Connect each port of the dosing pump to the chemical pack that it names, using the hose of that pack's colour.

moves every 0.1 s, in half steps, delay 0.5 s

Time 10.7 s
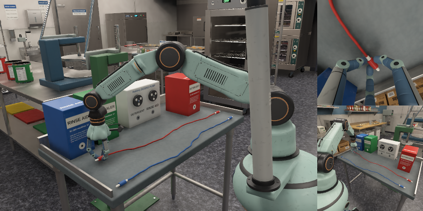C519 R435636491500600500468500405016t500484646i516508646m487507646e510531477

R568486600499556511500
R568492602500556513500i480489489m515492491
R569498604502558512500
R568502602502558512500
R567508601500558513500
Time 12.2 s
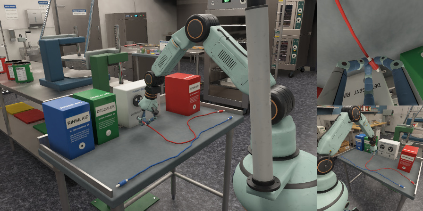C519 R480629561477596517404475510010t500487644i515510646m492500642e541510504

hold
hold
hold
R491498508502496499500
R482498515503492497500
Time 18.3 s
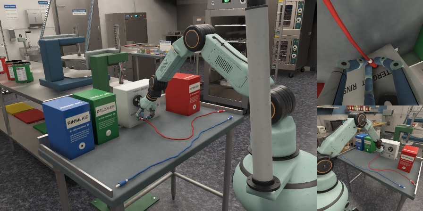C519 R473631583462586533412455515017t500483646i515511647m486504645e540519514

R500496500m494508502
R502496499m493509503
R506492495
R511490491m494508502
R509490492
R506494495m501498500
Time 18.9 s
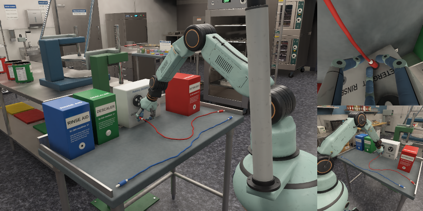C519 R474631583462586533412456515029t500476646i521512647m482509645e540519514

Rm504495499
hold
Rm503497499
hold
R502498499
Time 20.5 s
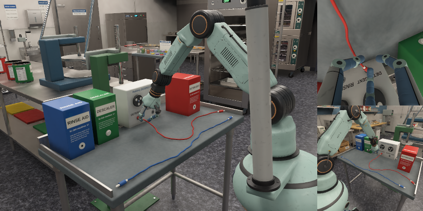C519 R479623560464591522407462503032t500476646i521512647m479513647e545505503

R478490375504452489500
R479492376505452491500
R480494373505452491500
R478496375505452493500
R478498375506454495500
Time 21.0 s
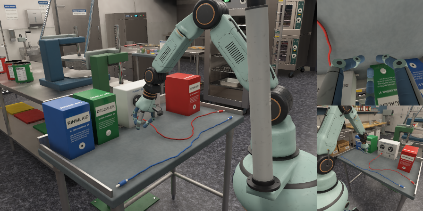C519 R475618526470595509410475465032t500476646i521512647m479513647e545497489

R478500375506454495500
R480504373506452495500
R480514373507452496500
R480526381509456498500
R485542411506468498500
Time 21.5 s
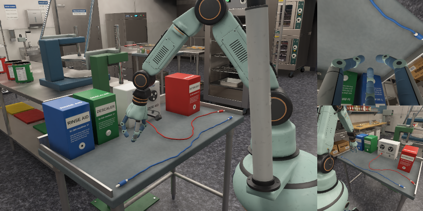C519 R469616492477597502432485428032t500476646i521512647m479513647e543494476

R491552442503480500500
R495544475500490500500
R499526496
R501510502
hold
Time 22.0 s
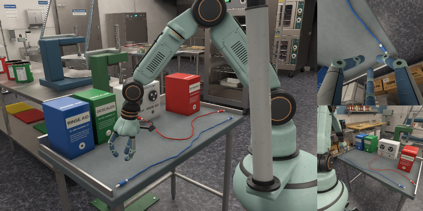C519 R463619459480598501468495405032t500476646i521512647m479513647e537496463

hold
hold
R500518500499500490500
R500534500500498479500
R499542498499498474500
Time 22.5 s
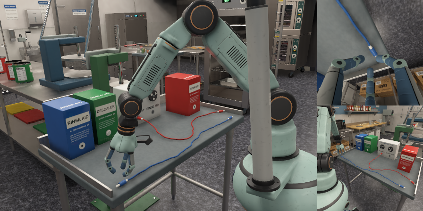C519 R462628451481598500478496403032t500476646i521512647m479513647e530501460

R500540497499498474500
R502534499
R500526500
R500518500500500500500
R500512500
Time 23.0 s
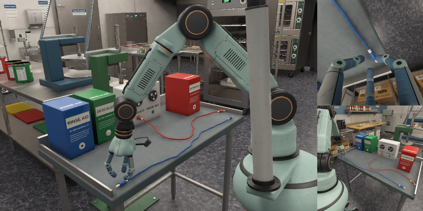C519 R462633451491600500478498402032t500476646i521512647m479513647e527504460

hold
hold
Rt500504500i496498500m504497500
hold
hold
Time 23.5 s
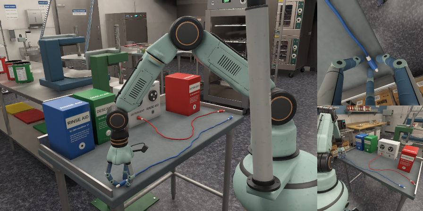C519 R463640451500600500479500402032t500476646i521512647m479512647e520512459

Rt500504500i496498500m504498500
Ri496498500m504498500
Rt500504500m504498500
Rt500504500i501501500m500501500
Rt500500501i499500500m501500500
Rt500502499i495497498m505497498
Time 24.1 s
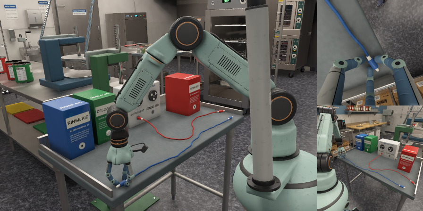C519 R463640451500600500479500402024t500480646i518510646m482510646e520512459

Rt500503498i492495496m508495496
R502502499
R500494500t500504498i493496497m506498497
R500484500m505500499
R500478500
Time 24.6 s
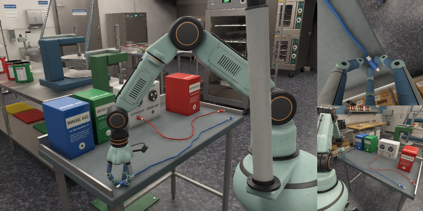C519 R463640451500600500479500402020t500484646i517510646m484510647e520512459

R502482499t500503499i492495497
hold
hold
hold
R495474507501508502500t500507497i488492494m510498496
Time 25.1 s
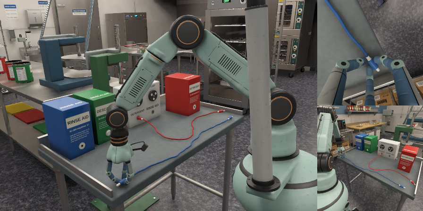C519 R463638451500600500479500402016t500485645i516509646m487507645e520511459

R487450516503520503500t500512494i482488489m516495491
R474450535504542507500t500512494i481488488m516494491
R459464553505566512500i480488488m515495492
R451480562504576515500t500511494i480489489m513494492
R446490566504580517500
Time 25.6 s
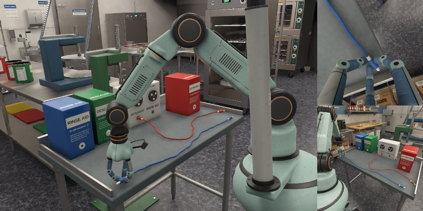C519 R463636451500600500478500402016t500485645i516509646m487506646e522510459

R446498566503578519500
R444504568501578520500
R443512572500578521500
R440518574497578521500
R435524578495578522500
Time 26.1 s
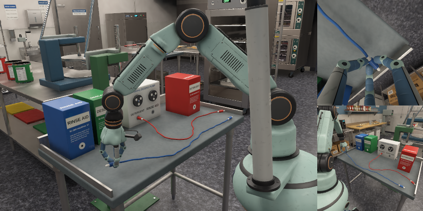C519 R453626464491599506432499426011t500487645i516509646m491502643e525507463

R431528579497572524500
R434526571497556521500
R445522556497536513500
R463514537498516507500
R480506520
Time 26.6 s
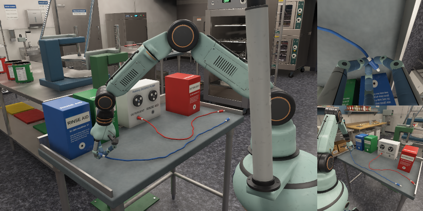C519 R439628481482597515403484483010t500487644i515510646m491501642e519514469

hold
Ri481487489m513498494
R499500498
hold
R498500501
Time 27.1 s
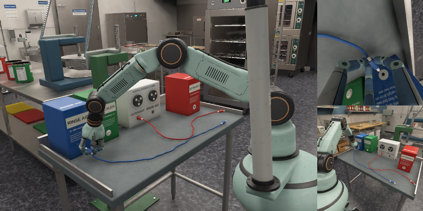C519 R423634499476595521408471526010t500488644i515510646m491501642e511528475

R492498506
R483496511
R482496513
R486500512501500502500
R491502511
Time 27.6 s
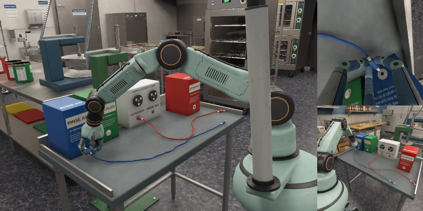C519 R422634499476595521408470526010t500488644i515509647m492500643e511529475

R492502509
R495500507501500502500
R497498505503500503500
R498494501503500503500
R500490500505500503500i481487488m513500494
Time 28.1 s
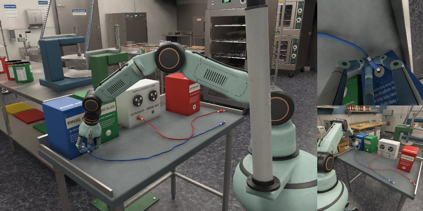C519 R419633502475594522408470526010t500488644i515509647m492500643e509532476

R500488500505500503500
R499488498505500506500
R496488501509500511500
R495490504513500515500
hold
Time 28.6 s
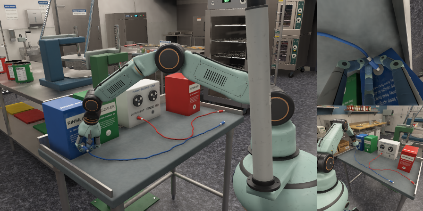C519 R418633503474594523409468525010t500487644i515509647m492500643e509532476

R494494502504500505500
R494496502
hold
hold
R493498504497502497500t500515492i476486484m517500490
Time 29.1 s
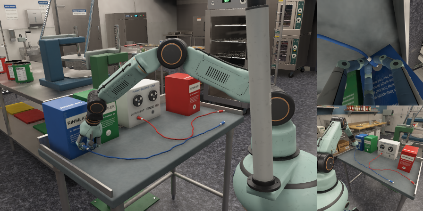C519 R418631503466589530411459522009t500487644i516508647m492499643e511528475

R490496503493504495500t500525484i465480470m528493478
R487496506495502497500t500530479i460477461m533490470
R485496507t500530478i460478460m533490469
R490500506i461476460m532492471
Ri461476461m532494473
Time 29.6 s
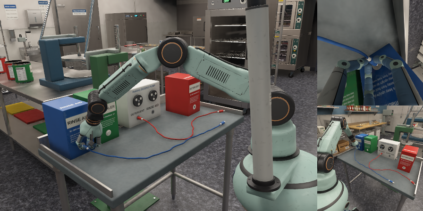C519 R418630503466589531412459522009t500487644i516507646m492499642e511527474

hold
hold
hold
hold
R495502504505498506500
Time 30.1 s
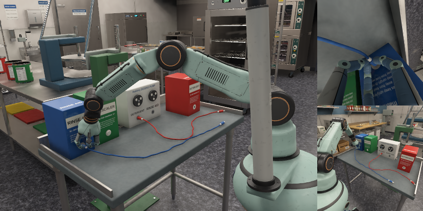C519 R417630504469591528411462525007t500488644i514508646m493496641e510530475

R497504505508494509500i462475460m532495473
R480502517505494506500
R466498528
R474498522i461478462m530491471
R491500505
R498500501
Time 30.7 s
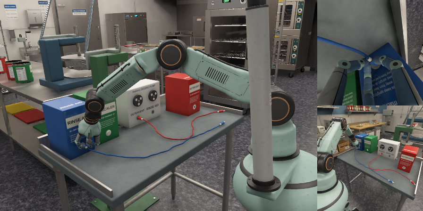C519 R417630504467590530411460523007t500489644i514508646m493496641e511529475

hold
hold
R500500500t500528481i463479466m529492475
R503500497t500523486i468481474m524495482
R505500496t500517491i475484482m518498489
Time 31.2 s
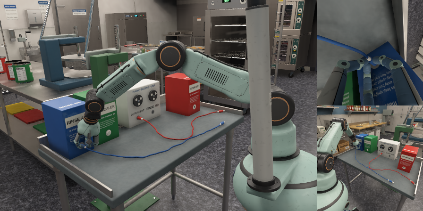C519 R414630506465589530411458520008t500488644i514507645m494495640e510530475

Rt500511494i482487488m512501494
Rt500506498i487491493m506504499
Rt500504499i490493495m503506501
Rt500503499i492494496m502506502
Rt500502499i493494496m501506501
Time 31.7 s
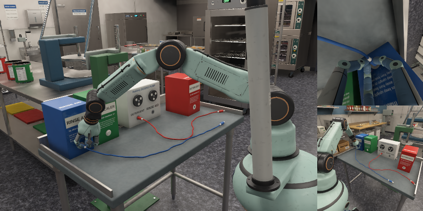C519 R415630506465588530412458520007t500489644i513509646m493496641e510529475

Rt500501499i493494496m500504501
R500502497t500498500i496496498m497505502
Rt500492501i502499499m492508503
Rt500489502i506502500m489510503
R502500499t500489502i507502500m490507502
Rm491506502
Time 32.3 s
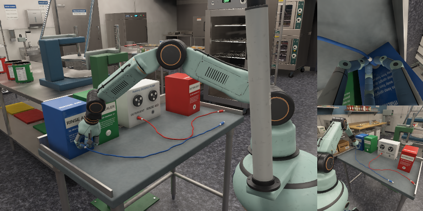C519 R415630505465588530412458520009t500488645i515510647m492501643e511529475

Rt500498500i502501500m492506502
Rm492506502
Rm492507502
R500496503m492507502
R503494500m492508502
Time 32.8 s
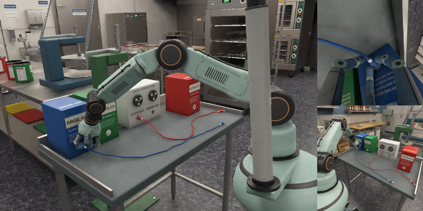C519 R415630504465589530412458520026t500477647i520512647m484508645e511529475

R503488497
R505484496m494507502
R505484496
R503490497m498503501
Rm500501500
Rm503499500
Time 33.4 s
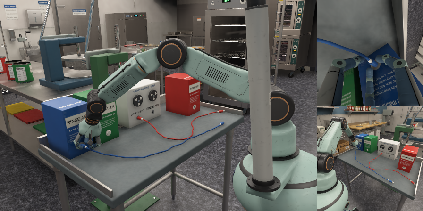C519 R416630504465589530412458520033t500476647i521512647m478512646e511528475

Rm504496499
Rm505496499
R503496500
R517484499m502498499
R537470498498502501500
R573462512493508498500
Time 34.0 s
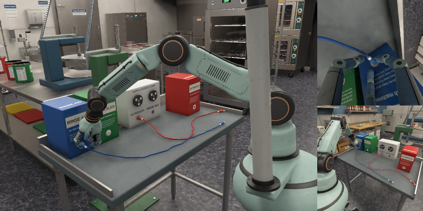C519 R417627503465588530412458520036t500476647i521512647m475517648e512526474

R603460529487516497500
R619466541485520497500
R621476550483524496500
R620484556483526496500
R623488559483528496500
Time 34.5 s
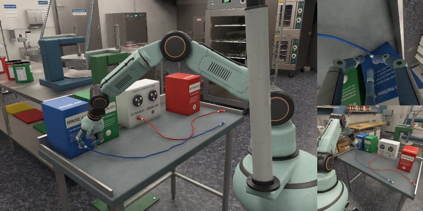C519 R421624503464588530412457521032t500476647i521512647m479512647e515521474

R621490560486530496500
R621492563487532497500
R620494561489534499500
R620496561490534498500
R621496563492534496500
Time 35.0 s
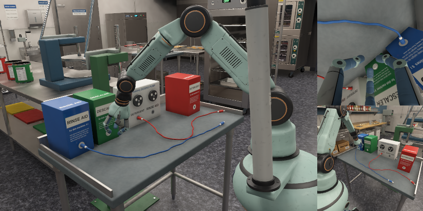C519 R452616514471593524417463543032t500476647i521512647m479512646e534502480

R618496563493534498500
R621496563493536498500
R621498563493536498500
R621498563495538497500
R621498563496538498500
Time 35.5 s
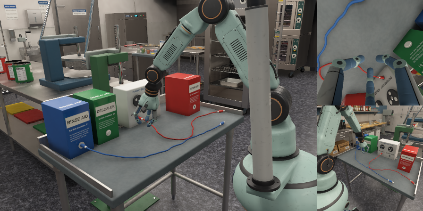C519 R485614530479595521434470569032t500476647i521512647m479512646e551492485

R620500561496536498500
R620502561496536498500
R621504563497538497500
R620506561497538497500
R621508560497536500500
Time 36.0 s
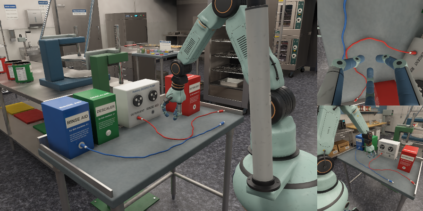C519 R517613546486597520460476588032t500476647i521512647m479512646e563488488

R622512562497534500500
R618522560497532500500
R613534557498530501500
R587548544500524500500
R557558530502516499500
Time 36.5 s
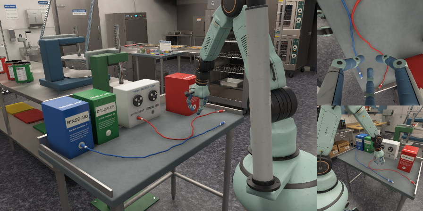C519 R550614562493598520492480598032t500476647i521512647m479512646e572488494

R527548514
R507528505
R499512498
R499504498500500500500
hold
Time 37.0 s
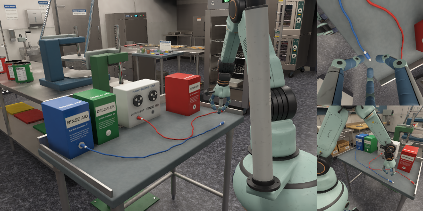C519 R580621576497598518521483596032t500476647i521512647m479512646e581494507

hold
R500516500489498499500
R502534499479498497500
R502542499476498497500
R502542499476498497500
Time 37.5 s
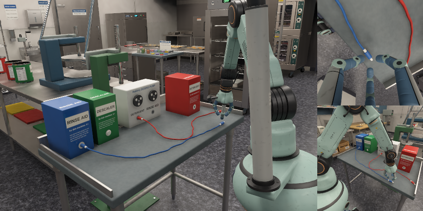C519 R583628578498598519523482596032t500476647i521512647m479512646e582497513

R500536500
R500526500494500500500
R500516500
R500512500
hold
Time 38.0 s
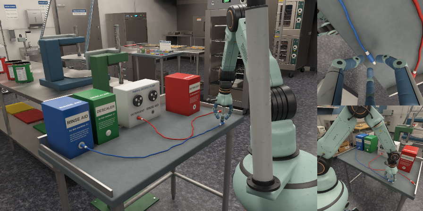C519 R583634577499600507522493597032t500476647i521512647m479512646e581503519

hold
Rt500505500i496498500m504498500
hold
hold
Rt500505500i496497500m504498500
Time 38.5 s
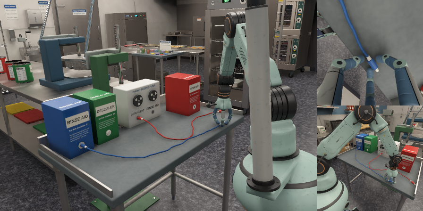C519 R584640577500600500522500598032t500476646i521512647m479512646e581508524

Ri496497500
Rt500504500m504498500
Rt500504500i500501500m499501500
Rt500502499i496498498m503499499
Rt500505497i492496496m507496496
Rt500504498i492495496
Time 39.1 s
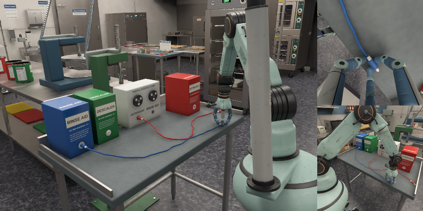C519 R583640577500600500522500598023t500481646i517510647m483510646e581508524

R501500502m507497497
R502492499m505499499
R500484500
R500478500
R500482500
R500490500t500504498i493494497m504501498
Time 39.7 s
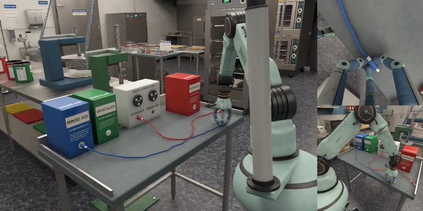C519 R583640577500600500522500598016t500485646i516509646m486507645e581508524

hold
hold
hold
R493474501501496502500t500507497i487492494m509498497
R480450504504488502500t500512494i481488489m515494493
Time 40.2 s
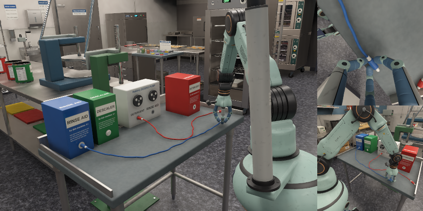C519 R584636577500600500522500598016t500485646i516509646m486507645e581506522

R447444508508466504500t500513493i480488488m515494492
R411452515513444503500t500513493i480489488m515492491
R389466520515434503500
R383482520517432504500
R383494520517432504500
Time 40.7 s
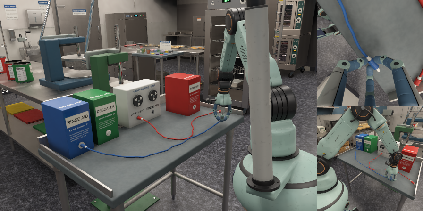C519 R582632577500600501519499598015t500486646i516509647m487507645e581504521

R383500523517432504500
R383508523517434504500
R382514524518436503500
R386520526517442501500
R385526528517444501500
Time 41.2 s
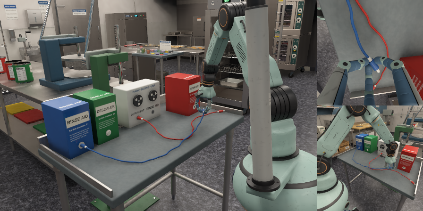C519 R557623582494599512466487593010t500489644i515511646m491501642e573500514

R388532532517448501500
R393534535516454500500
R410530536511466501500
R432522534507480502500
R458514528
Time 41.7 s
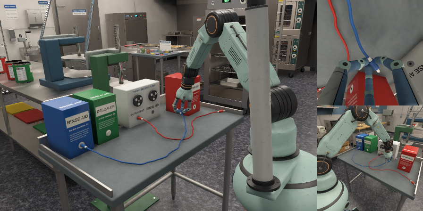C519 R525626589483597519421475556010t500489644i515511646m491501642e562507517

R481506518
hold
hold
R500500500
hold
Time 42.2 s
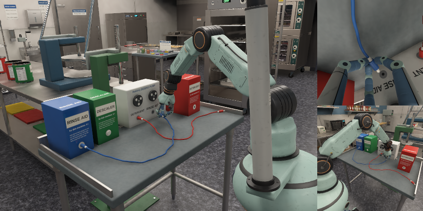C519 R501634598476595522408471525009t500489644i515511646m491501642e550521523

R498500501
R492502509502498499500
R484502516502494499500
R483502517
R486504514
R489502512
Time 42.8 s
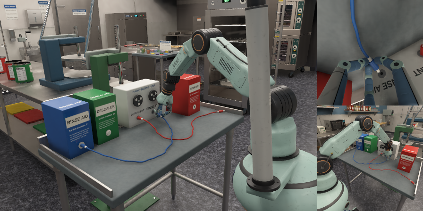C519 R499634600476595522408471526009t500489644i515511646m491501642e549524525

R494502508501498502500
R495500507
R498498504504500502500t500508496i484488490m509499496
R498494501505502503500t500506497i487489492m506501498
R500490500504500505500
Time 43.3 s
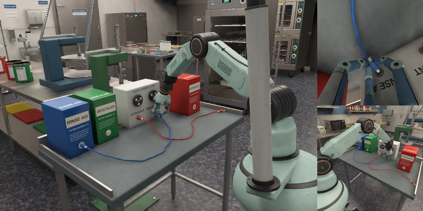C519 R496635604476595522407471523009t500489644i515511646m491501642e548528526

R500488500504500505500t500508496i485489492m507501497
R498488501505500506500t500510495i483489491m510500496
R496488501509500511500t500511494i481488489m511498494
R495490504513500512500t500512494i480488488m512498494
R495492507511500509500
